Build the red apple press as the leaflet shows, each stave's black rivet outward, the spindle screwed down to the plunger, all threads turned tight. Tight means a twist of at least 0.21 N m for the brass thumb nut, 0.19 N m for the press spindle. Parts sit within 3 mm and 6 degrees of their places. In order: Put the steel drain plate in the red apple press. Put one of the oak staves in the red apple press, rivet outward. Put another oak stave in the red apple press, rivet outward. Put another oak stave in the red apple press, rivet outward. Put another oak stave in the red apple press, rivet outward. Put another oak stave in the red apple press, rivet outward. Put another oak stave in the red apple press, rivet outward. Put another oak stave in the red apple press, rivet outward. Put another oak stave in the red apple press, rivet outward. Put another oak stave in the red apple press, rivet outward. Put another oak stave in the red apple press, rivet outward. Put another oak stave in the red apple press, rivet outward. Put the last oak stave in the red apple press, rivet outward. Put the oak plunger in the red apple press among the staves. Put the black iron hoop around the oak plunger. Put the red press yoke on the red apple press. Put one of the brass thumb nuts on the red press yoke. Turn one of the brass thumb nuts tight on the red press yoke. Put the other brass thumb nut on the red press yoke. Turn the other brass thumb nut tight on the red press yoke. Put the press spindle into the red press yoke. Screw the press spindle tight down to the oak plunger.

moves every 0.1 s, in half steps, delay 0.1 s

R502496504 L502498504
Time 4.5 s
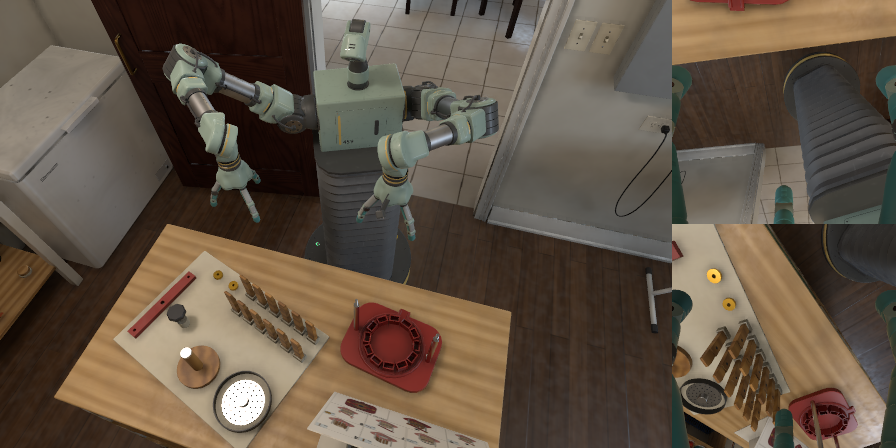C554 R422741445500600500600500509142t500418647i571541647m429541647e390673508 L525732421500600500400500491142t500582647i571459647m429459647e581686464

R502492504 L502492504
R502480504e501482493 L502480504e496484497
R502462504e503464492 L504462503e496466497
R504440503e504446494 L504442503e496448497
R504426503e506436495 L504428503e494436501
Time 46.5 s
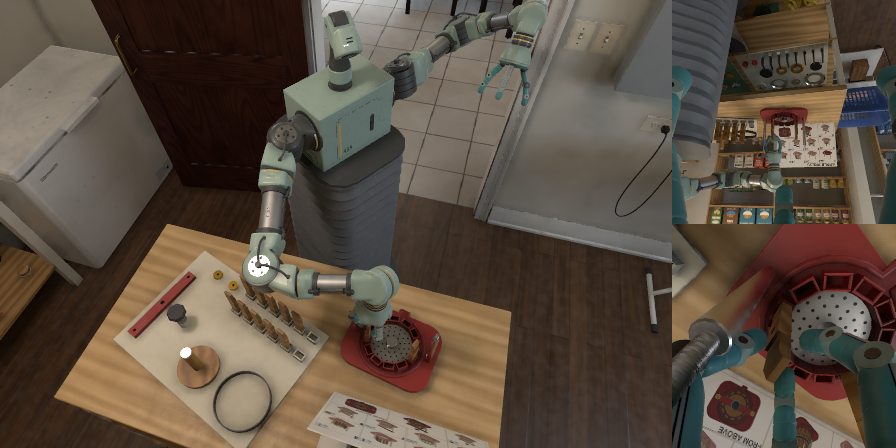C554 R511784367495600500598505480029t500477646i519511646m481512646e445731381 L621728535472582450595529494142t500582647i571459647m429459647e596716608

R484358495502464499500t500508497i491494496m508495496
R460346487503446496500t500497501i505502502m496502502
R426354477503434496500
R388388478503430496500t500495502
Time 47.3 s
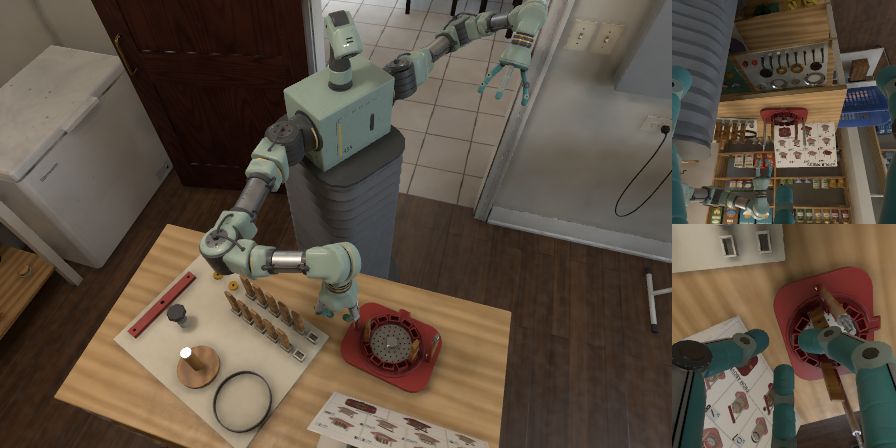C554 R487754364498600499593502536027t500478646i519511646m482511647e425709383 L621728535472582450595529494142t500582647i571459647m429459647e596717609

R360588564504428498500
R380606565501430497500
R402622558501434497500
R431608546501448497500
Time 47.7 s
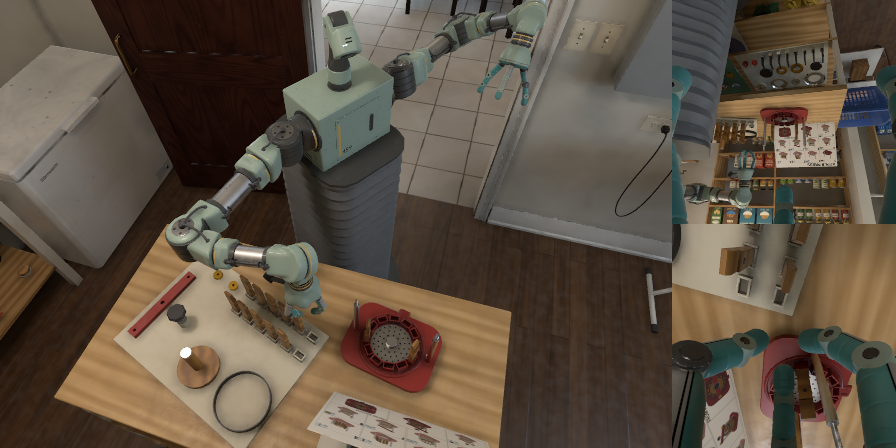C554 R466768373499600500573501568027t500478646i519511646m482511647e402713394 L621728535472582450595529494142t500582647i571459647m429459647e596716608

R459572530501466497500
R480534514
hold
hold
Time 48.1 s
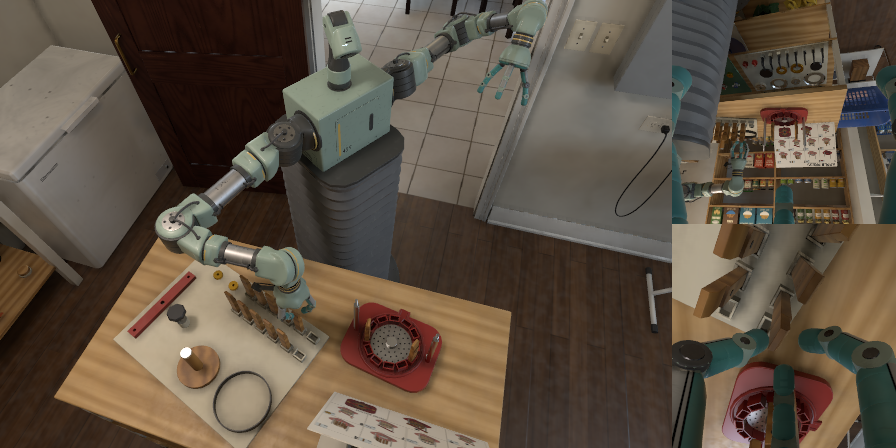C554 R459779377501600500559500581027t500478646i519511646m482511647e393715401 L621728535472582450595529494142t500582647i571459647m429459647e597716608

hold
hold
R498514501
R497530499
R497546499
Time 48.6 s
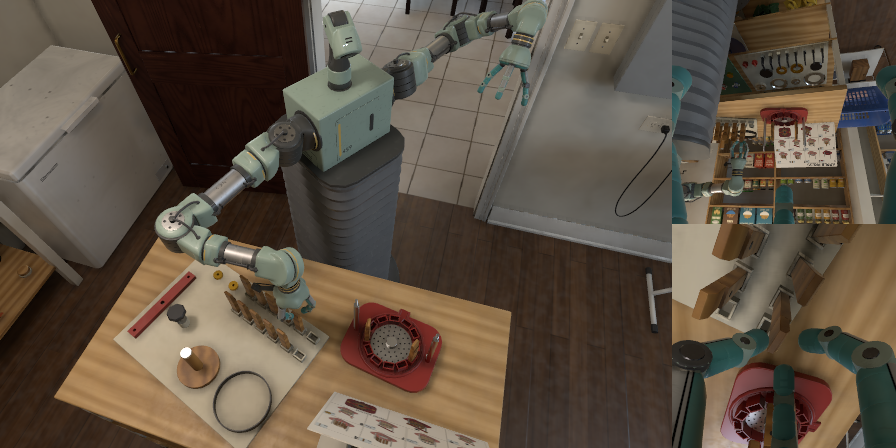C554 R459780377501600500559500581027t500478646i519511646m482511647e393715402 L621728535472582450595529494142t500582647i571459647m429459647e597716608

R497548499501498502500
R498536501
hold
hold
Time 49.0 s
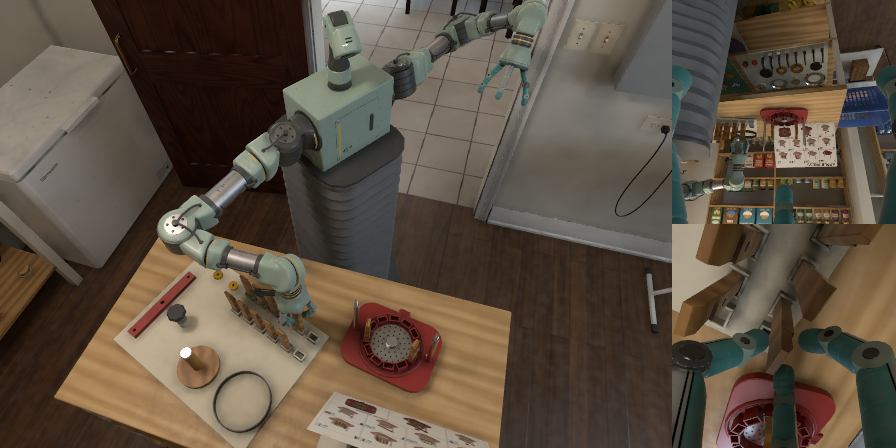C554 R459787377500600501558500581027t500478646i519511646m482511647e394716401 L621728535472582450595529494142t500582647i571459647m429459647e597716608

Rt500504500i497498500m503498500
Rt500505500i496498500m504498500
R498498501i496498500
Rt500505500i496498500m504498500
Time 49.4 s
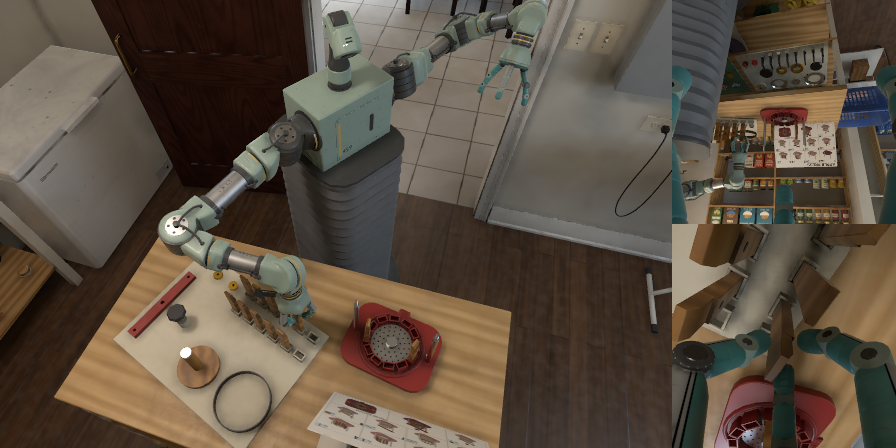C554 R459788377500600500558500582023t500481646i517510647m483510647e394717401 L621728535472582450595529494142t500582647i571459647m429459647e597716608

Rt500505500i496498500m504497500
Rt500505500i496498500m504497500
Rt500501499i499499499m501499499
Rt500506497i493495496m508495496
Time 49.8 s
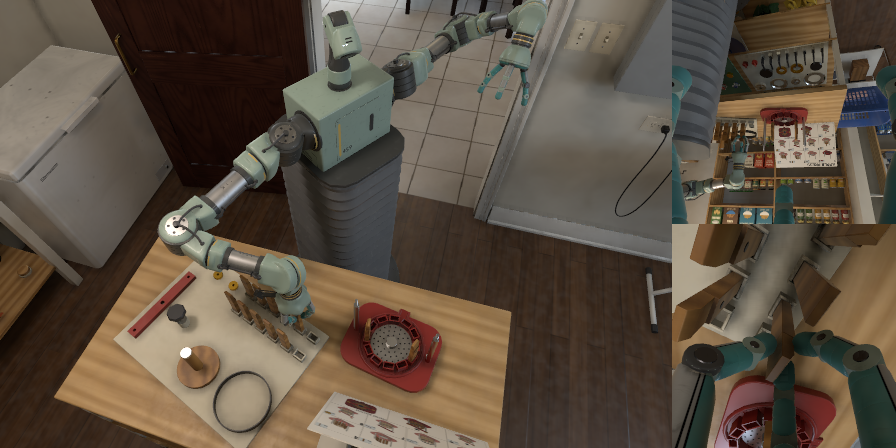C554 R459788377500600501558500581015t500485647i514508647m487508647e394717401 L621728535472582450595529494142t500582647i571459647m429459647e597716608

Rt500512494i486491491m514491491
Rt500516492i483489489m518489488
Ri488491492m515489489
Ri495492496m507491494
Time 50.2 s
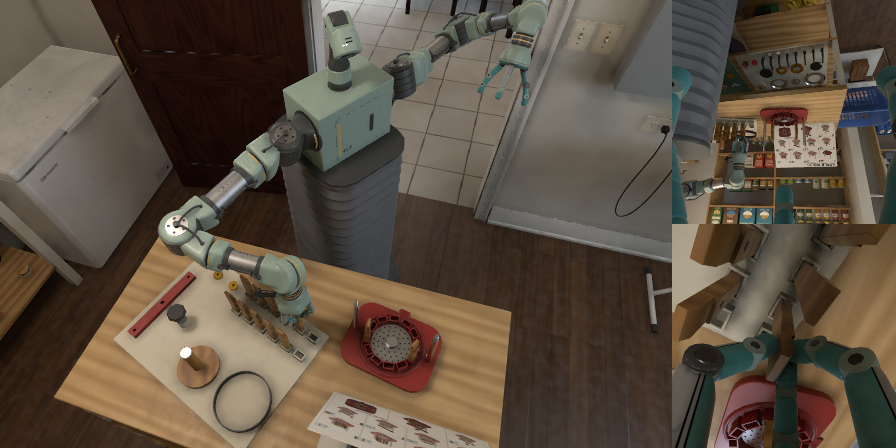C554 R459788377500600500558500581006t500486646i506507643m493507644e394717401 L621728535472582450595529494142t500582647i571459647m429459647e597716608

Ri495491496m506490495
hold
Ri495490496m507489495
Rt500516491i495489495m507488493
hold
R498492501i494488495m507487493
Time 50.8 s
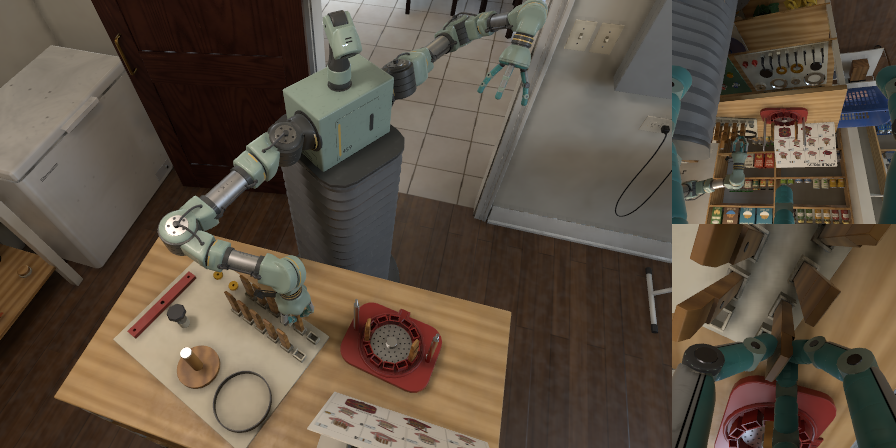C554 R459788377500600500558500581005t500486646i506506644m494506644e394717401 L621728535472582450595529494142t500582647i571459647m429459647e597716608

R498458501499496498500i494488494
R500420500499484498500i495488494m506487493
R509392496499450498500
R520384490500412500500i496489495
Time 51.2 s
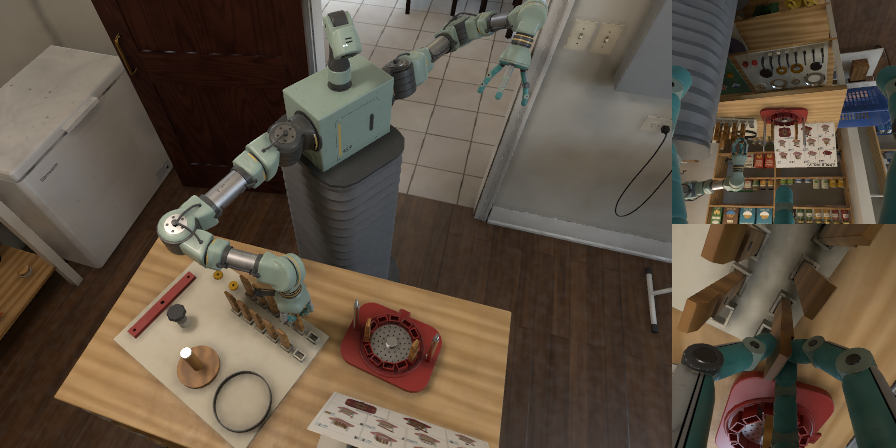C554 R459784377500600500556500583005t500485647i506505644m494505644e394716401 L621728535472582450595529494142t500582647i571459647m429459647e597716608

R539388480502382499500
R554396470503366501500t500518490i497489495m505487494e560478454 Le504500498
R571408462503360501500e578474445
R579420458500358500500i498489496m504487494e588464444
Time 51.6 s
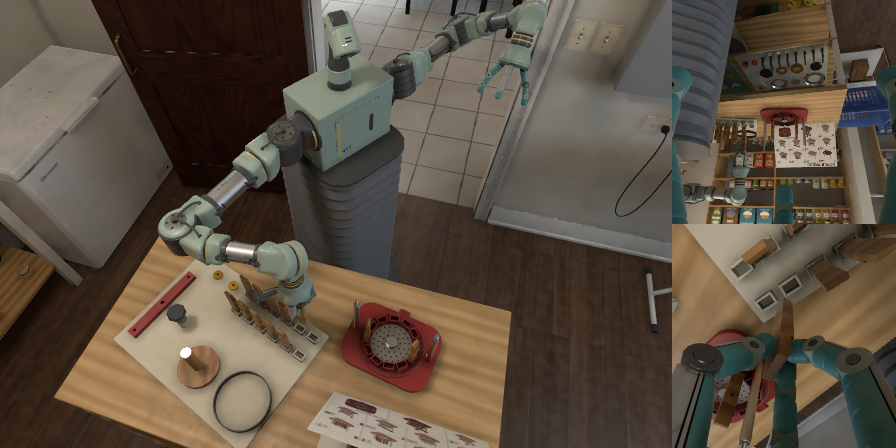C554 R464766374500600501508499600005t500485647i506505644m494505644e398713398 L621728535472582450595529494142t500582647i571459647m429459647e597716608

R589432455502358499500e593466444
R596442454501358497500e599462448
R602452453501358497500t500519490i499488497m503487495e605462451
R606464453501358497500e614458456
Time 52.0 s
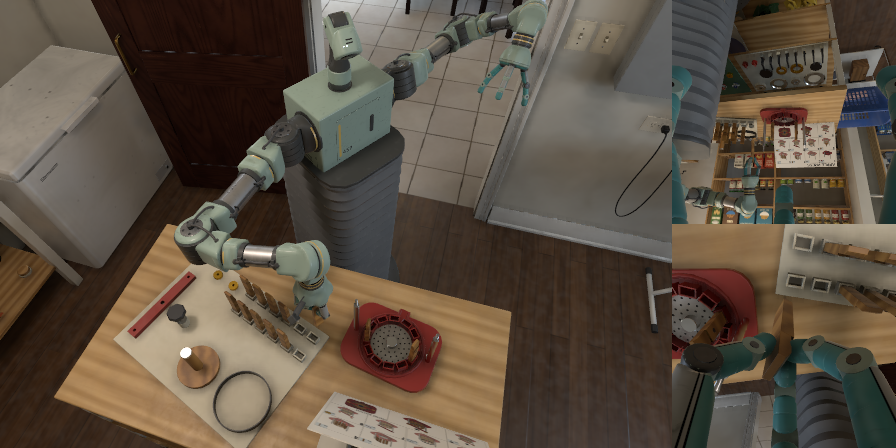C554 R477755367500600502437498578005t500485647i506505644m494505644e412708389 L621728534472582450595529494142t500582647i571459647m429459647e597717608

R607476455501358497500
R609484454501358497500
R612492455500358496500
R613502457500358496500
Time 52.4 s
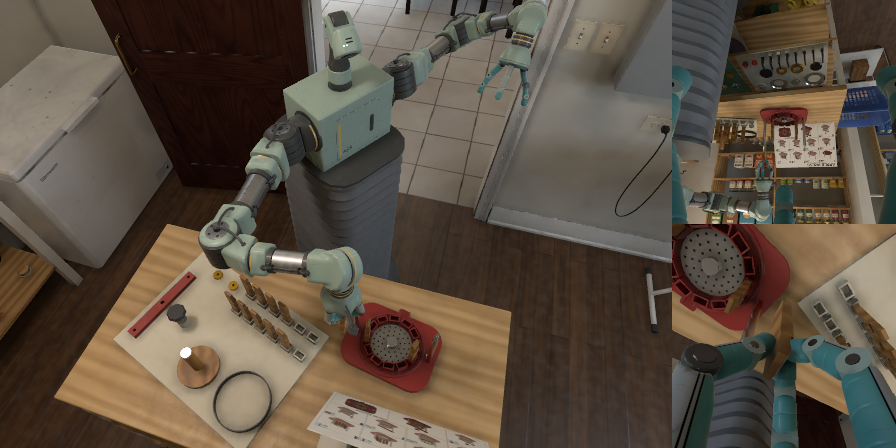C554 R494751360499600503401499514005t500485647i507505644m493505644e429702383 L621728535472582450595529494142t500582647i571459647m429459647e597717608

R609514459500358496500
R608526461500358496500
R604540466500358496500
R601554469502360495500
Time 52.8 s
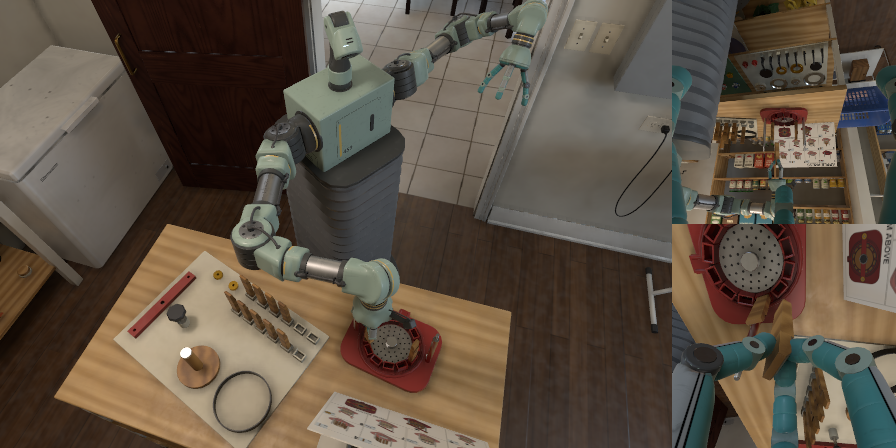C554 R512753353499600503419501442005t500485647i507505644m493505644e448698380 L621728535472582450595529494142t500582647i571459647m429459647e597717608

R591568472502360495500
R580580476502360495500t500520489
R559592484501370493500
R538596490499386494500
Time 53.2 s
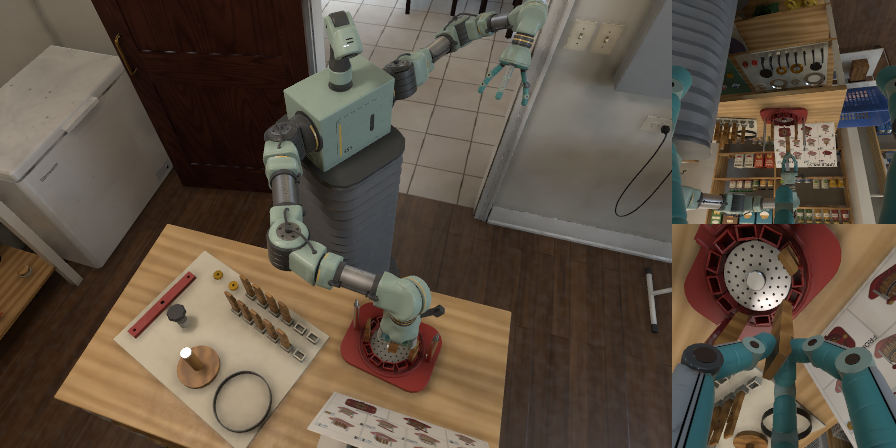C554 R527762349499600504480503402005t500485647i507505644m493505644e465701380 L621728535472582450595529494142t500582647i571459647m429459647e596717608

R518572495500420496500
R504542498
hold
hold
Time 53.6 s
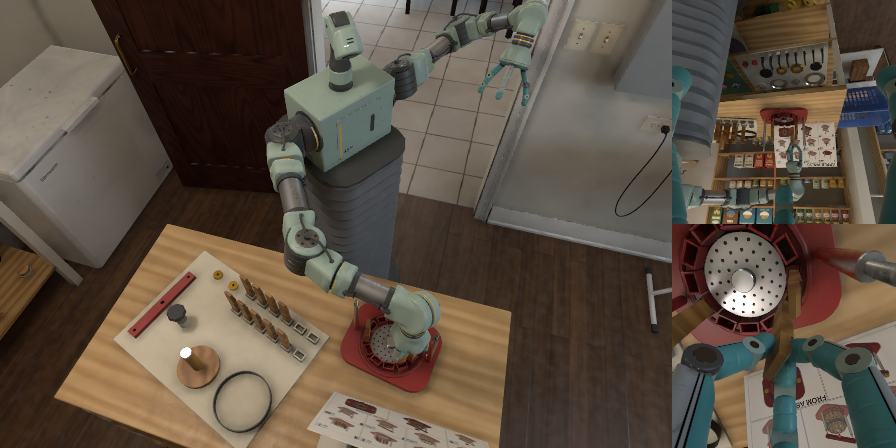C554 R533775347499600504530504405005t500485647i507505644m493505644e472707381 L621728535472582450595529494142t500582647i571459647m429459647e596717608

hold
hold
R498504496501502497500
R498510492500504496500
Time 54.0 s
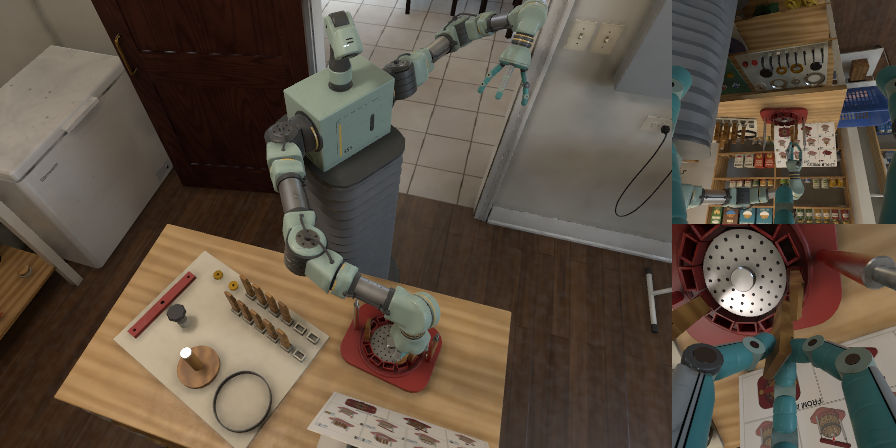C554 R533775347499600503532503405005t500485647i507505644m493505644e472708381 L621728535472582450595529494142t500582647i571459647m429459647e596717609

R498512492502504495500
R497512495
R496508497
R496506500
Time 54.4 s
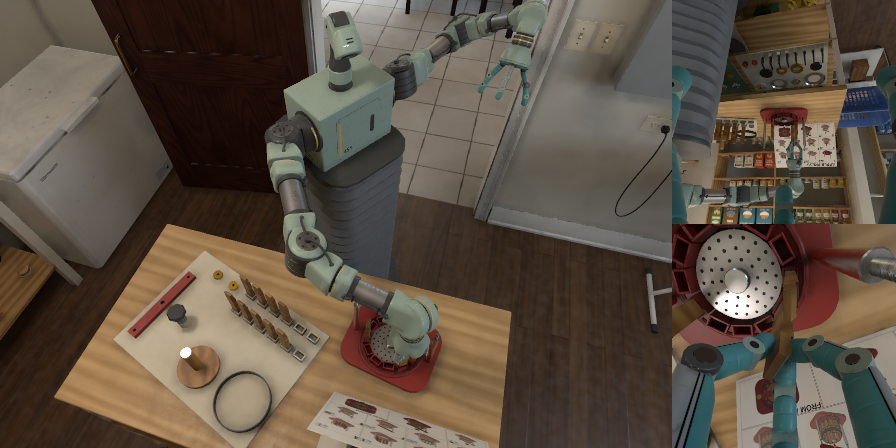C554 R533778346501600504531504405005t500485647i507505644m493505644e472709381 L621728535472582450595529494142t500582647i571459647m429459647e596717608

R496504502
R496506502
R496506502
R496508502
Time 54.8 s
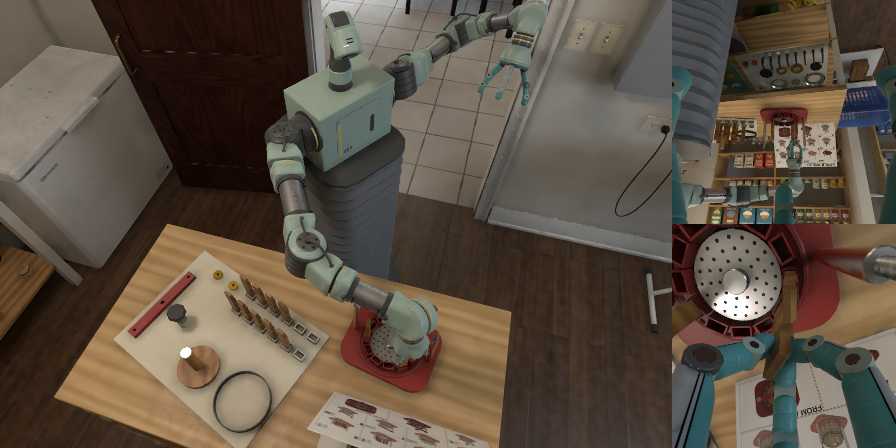C554 R533779346502600504531504405005t500485647i507505644m493505644e472710380 L621728535472582450595529494142t500582647i571459647m429459647e596717608

R498512501
R498520501
R496526502
R496530502
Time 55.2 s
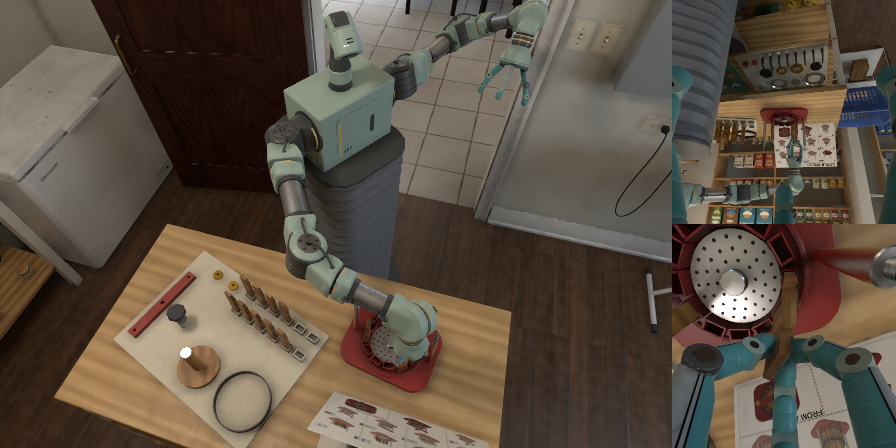C554 R533781346502600504531504405005t500485647i507505644m493505644e472711381 L621728535472582450595529494142t500582647i571459647m429459647e596717608

R496522502
hold
hold
hold
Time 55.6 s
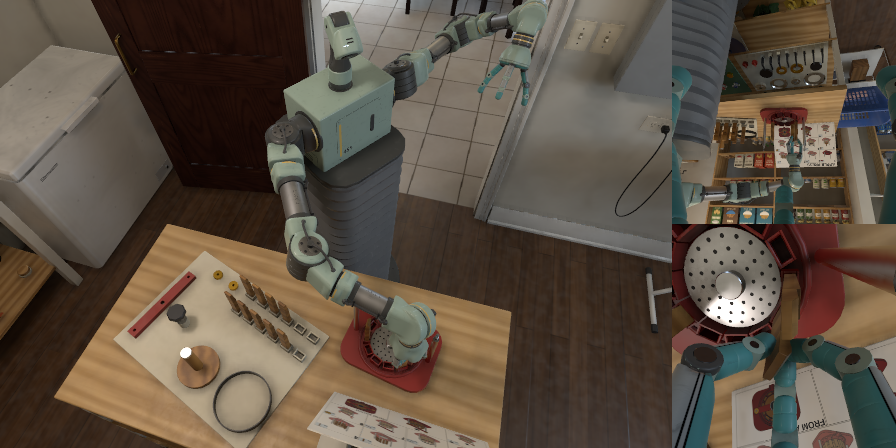C554 R533785346502600504531503405005t500485647i507505644m493505644e473714381 L621728535472582450595529494142t500582647i571459647m429459647e596717608

Rt500515492i497495497m504494497
Rt500505498i500497499m501497499
Rt500499500i501500500m499500500
Rt500497500i502500500m498500500
Rt500497500i503501500m497501500
Rt500496499i504502500m496502500
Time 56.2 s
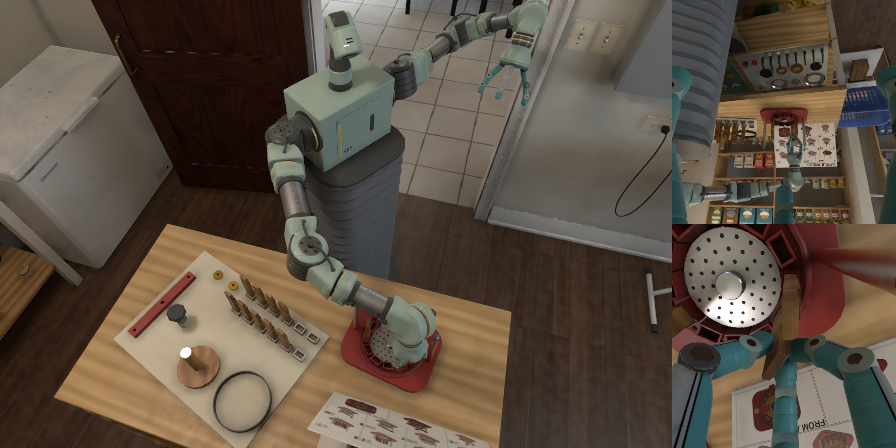C554 R533785346502600504531504405009t500482647i508506644m492506644e473714381 L621728535472582450595529494142t500582647i571459647m429459647e596717608

Rt500492499i511506501m488506501
Rt500495500i511505502m486507502
R496498500m485507502
Rm490504502
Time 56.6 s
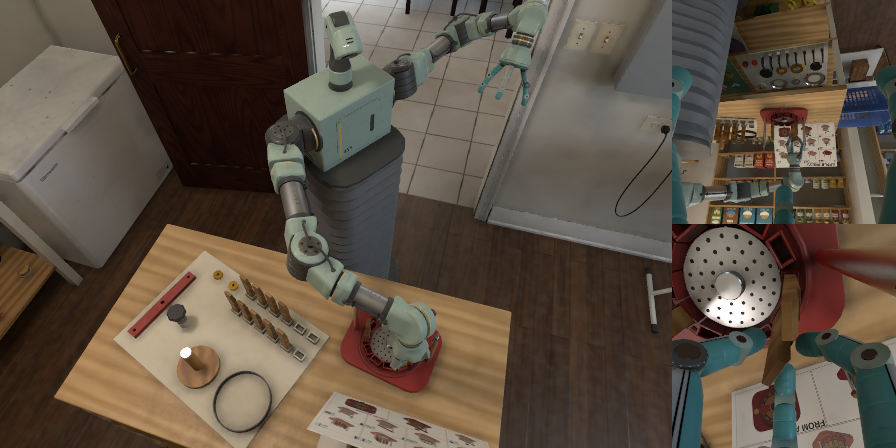C554 R533785346502600504531504405028t500475646i517511645m482511645e473714381 L621728535472582450595529494142t500582647i571459647m429459647e596717608

R496492500500502500500t500503500i501500501m500499501
R496458502500510500500t500504499i496498499m506497499
R495416503498522501500t500502500i499500501m502499501
R487372506499556503500t500502499i498499499m502499499
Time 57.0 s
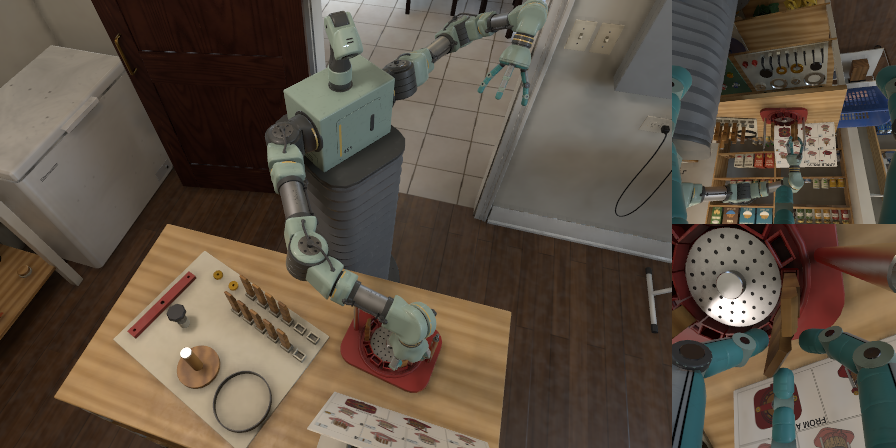C554 R533783346502600504528504404028t500478646i518511646m480512646e472713381 L621728535472582450595529494142t500582647i571459647m429459647e596717608

R476344514500590504500t500507498i492495497m508496497e471418501
R459330525501618506500t500499500i501500500m502499500e456414502
R443330533501632506500t500498501m500500501e439418504
R429334542500636504500i505503502
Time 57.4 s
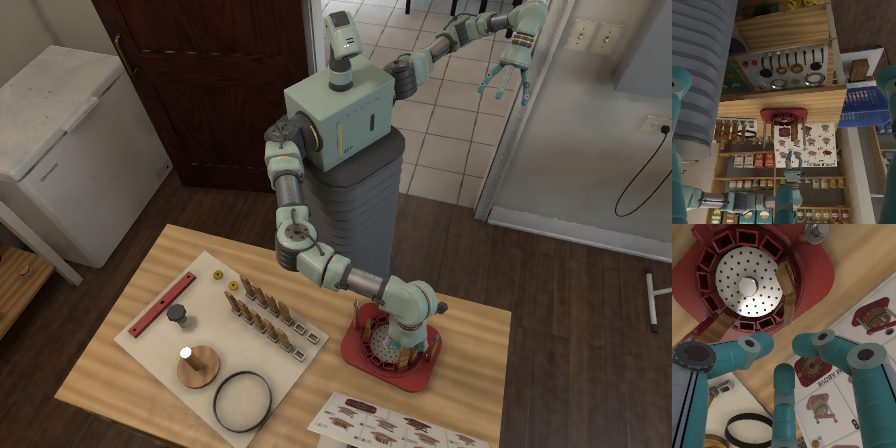C554 R529760348501600503483503402021t500481646i515509645m483510645e468701380 L621728535472582450595529494142t500582647i571459647m429459647e596717609

R416342547500638504500
R401354552500638504500
R386368553503638505500
R368390553503638505500
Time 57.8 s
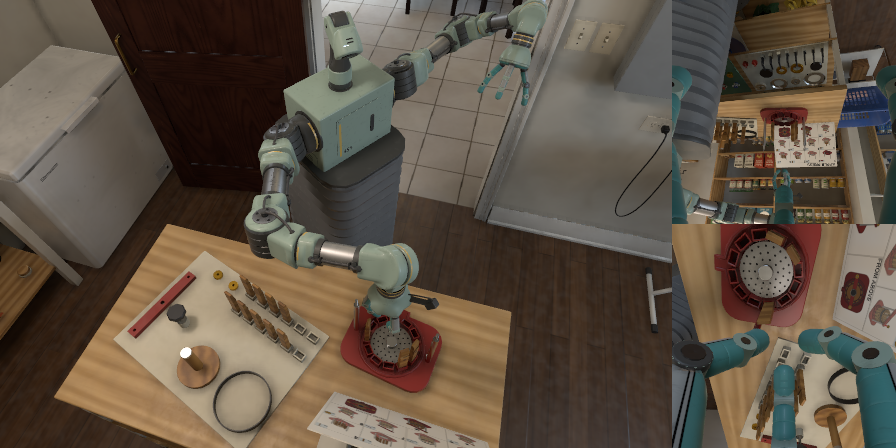C554 R517736355501600502421502438027t500478647i519511646m481511646e454689381 L621728535472582450595529494142t500582647i571459647m429459647e596717608

R351412551502638504500
R335446545500638504500
R327478538500638504500
R325518530502638504500
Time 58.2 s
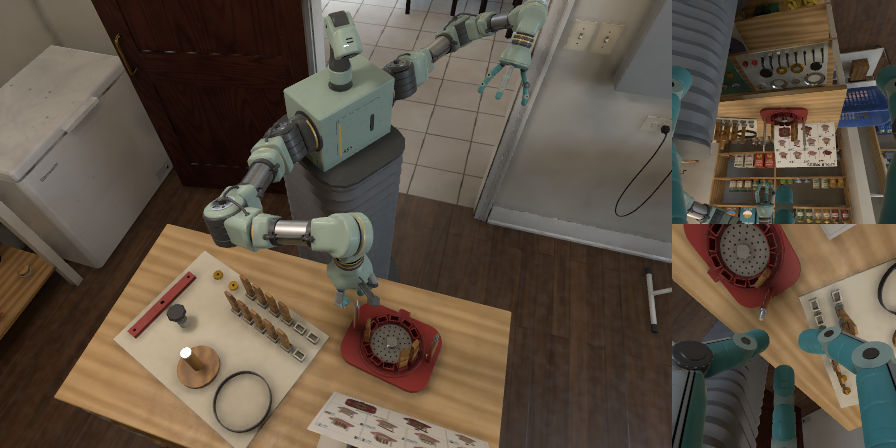C554 R495722362501600501400501507027t500478647i519511646m481511646e434684385 L621728535472582450595529494142t500582647i571459647m429459647e596717608

R330552523502638504500
R346588515502638504500
R366616509502638504500
R389638502500638504500
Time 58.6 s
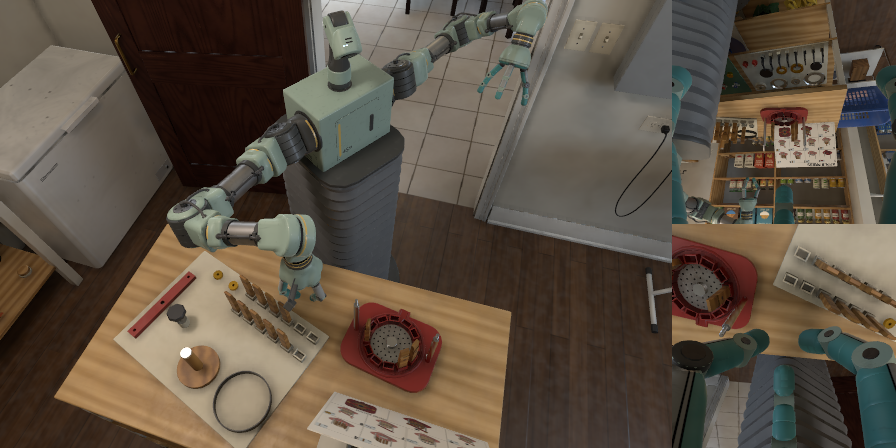C554 R469731366501600501431500572027t500478647i519511646m481511646e411693391 L621728535472582450595529494142t500582647i571459647m429459647e597717608

R409652497500638504500
R424662496499638503500
R437666496498638501500
R452668497498634501500
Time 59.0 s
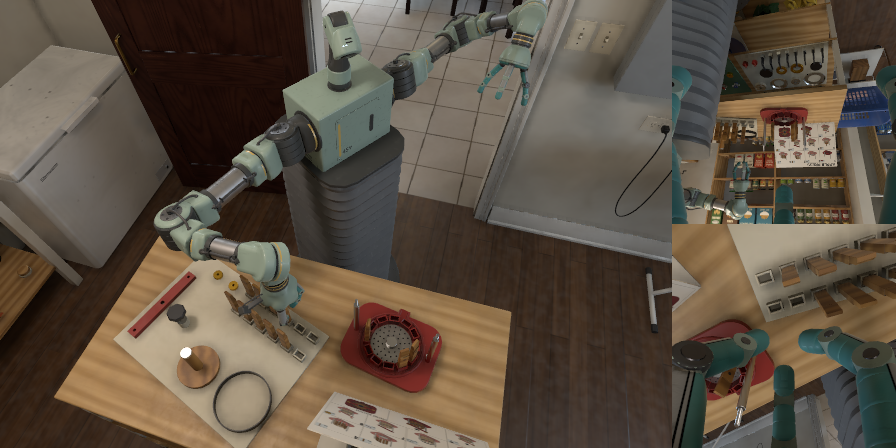C554 R455755365500600501497499600028t500478647i519511646m481511646e397707399 L621728535472582450595529494142t500582647i571459647m429459647e597717608

R466658499498622501500
R479616502498588501500
hold
R495526503
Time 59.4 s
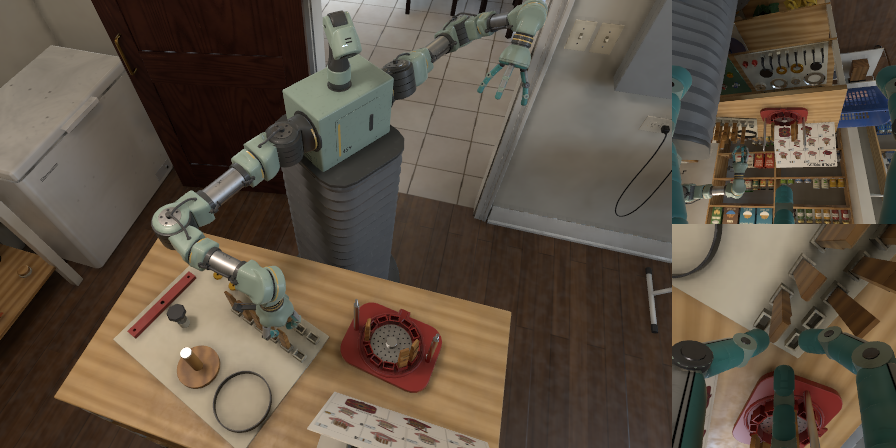C554 R450777364500600501554500584028t500478647i519511646m481511646e392713403 L621728535472582450595529494142t500582647i571459647m429459647e597717608

hold
R499500503
hold
R498500501
R500514500
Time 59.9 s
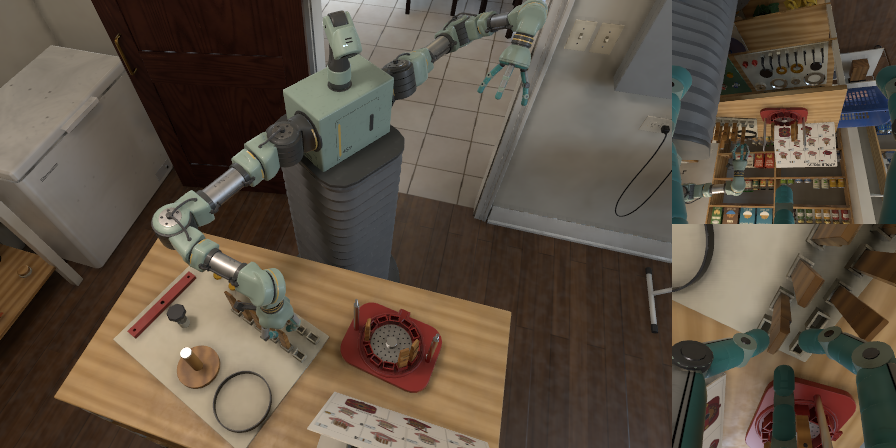C554 R450779364500600500559500581028t500478647i519511646m481511646e391713403 L621728535472582450595529494142t500582647i571459647m429459647e597717608

R500532500
R500544500
R500548500
R498536501
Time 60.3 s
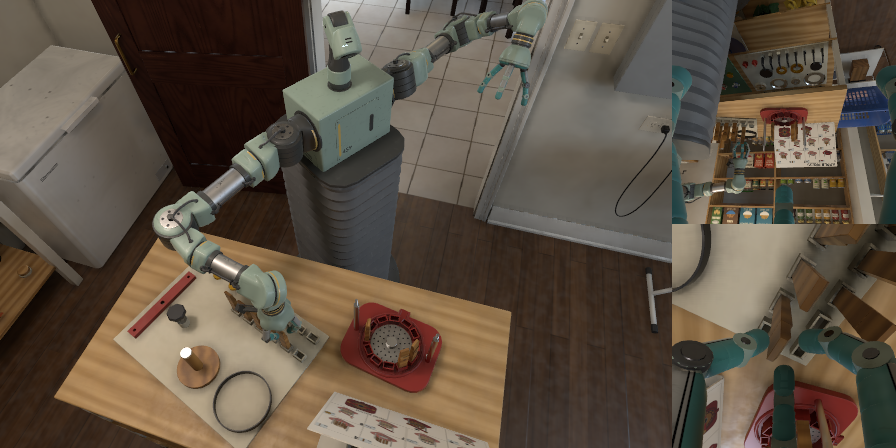C554 R450783364500600500559500581028t500478647i519511646m481511646e392714402 L621728535472582450595529494142t500582647i571459647m429459647e597717608

hold
hold
Rt500504500i497498500m503498500
Rt500505500i496498500m504498500
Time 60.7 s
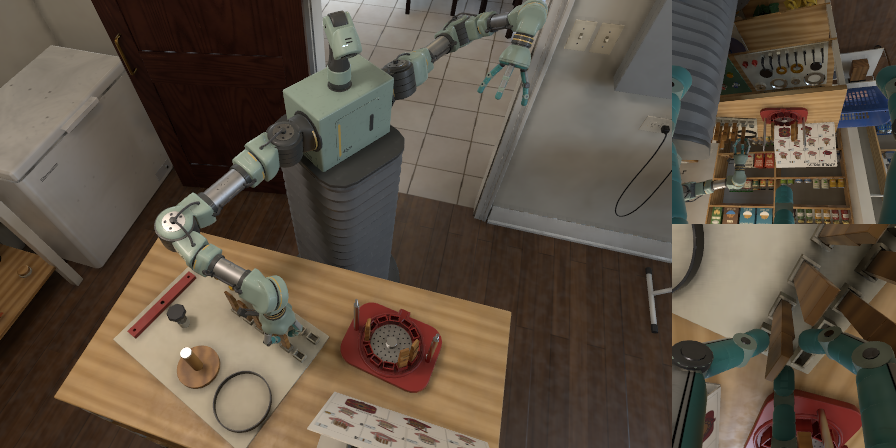C554 R450788364500600500559500581028t500478647i519511646m481511646e393715402 L621728535472582450595529494142t500582647i571459647m429459647e597717608

Rt500505500
Rt500505500i496498500m504497500
Rt500505500i496498500m504497500
Rt500505500i496498500m504497500
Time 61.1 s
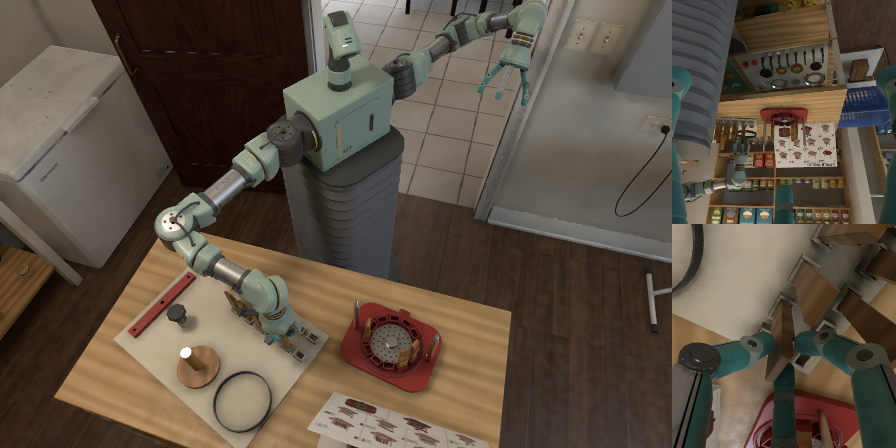C554 R450788364500600500559500581018t500484647i515509646m485509647e392715402 L621728535472582450595529494142t500582647i571459647m429459647e597717608

Rt500501499i499499499m501499499
Rt500506497i493495496m508495496
Rt500512493i487491491m514491491
Rt500516491i483489489m518489488
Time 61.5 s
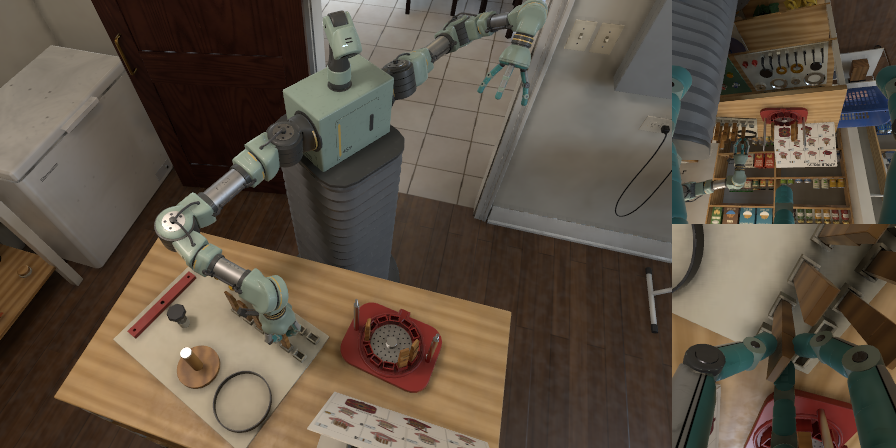C554 R450788364500600500559500581014t500485647i512508646m487508647e392715402 L621728535472582450595529494142t500582647i571459647m429459647e597717608

Rm516489489
Rt500515492m517489489
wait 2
R498458501500496500500
R500416500500486500500
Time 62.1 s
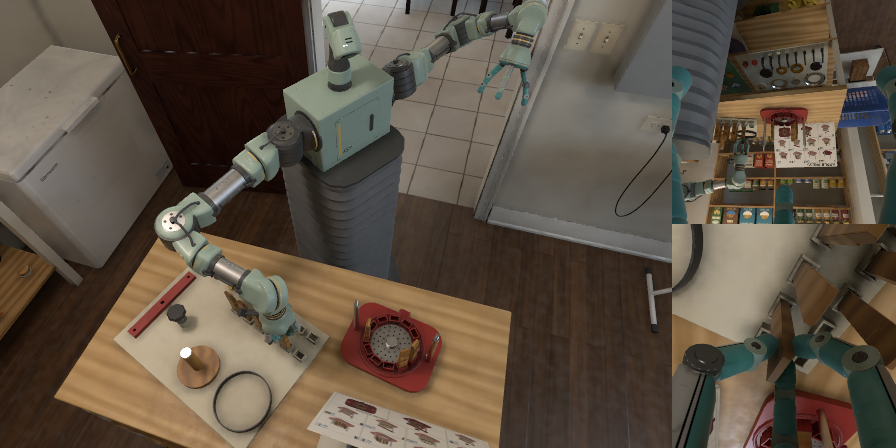C554 R450788364500600500559500581012t500486646i512508646m488508646e392715402 L621728535472582450595529494142t500582647i571459647m429459647e597717608

R504368498497452499500
R509342500497414499500
R521330498498384501500
R537326497499370503500
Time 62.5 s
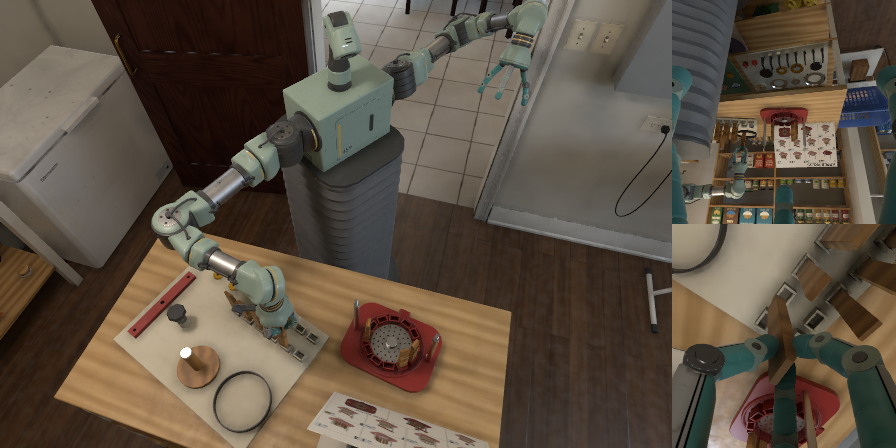C554 R450773364500600500542500591012t500487646i512508646m489508646e392712403 L621728535472582450595529494142t500582647i571459647m429459647e597717608

R558332491497364504500e563448452
R579342487497362504500e581434443
R604360484497362504500e600420441
R624380480498362505500
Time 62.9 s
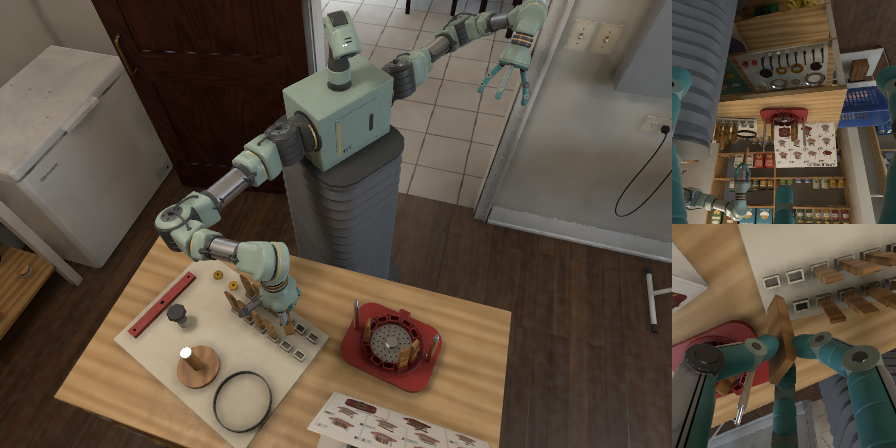C554 R458747362500600498474502596012t500487646i512508646m489508646e399706397 L621728535472582450595529494142t500582647i571459647m429459647e597716608

R644410475498362505500
R656438473498362505500
R664474471498362505500
R666508470498362505500
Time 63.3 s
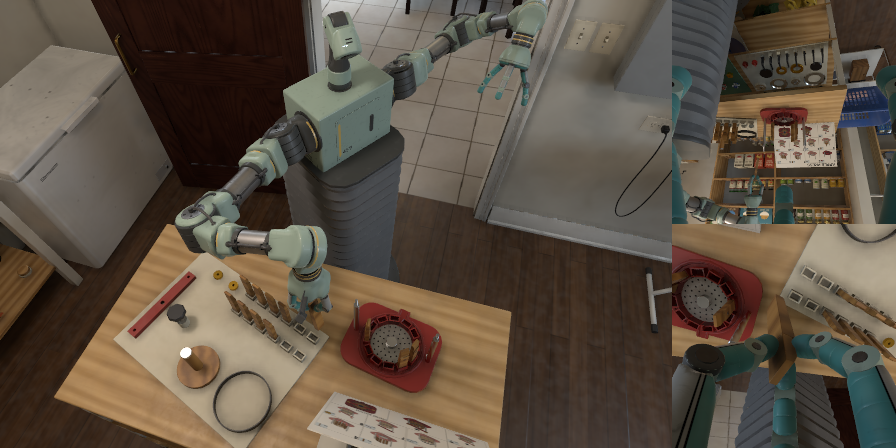C554 R479731358499600497416501554012t500487646i512508646m489508646e418693388 L621728535472582450595529494142t500582647i571459647m429459647e597717608

R660546471498362505500
R648578473498362505500
R629610475498362505500
R609632481498362505500
